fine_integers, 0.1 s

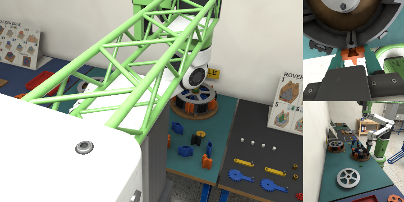R 369 326 95, 0 0 -100, 2 -100 0, 45. Base. Camera -443 -203 984, 73 31 -60, 39 -92 0
36944,32574,9549,31380,240,63,4495,0,0,0

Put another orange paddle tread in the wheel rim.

36997,32667,8022,31397,224,132,3298,0,0,1
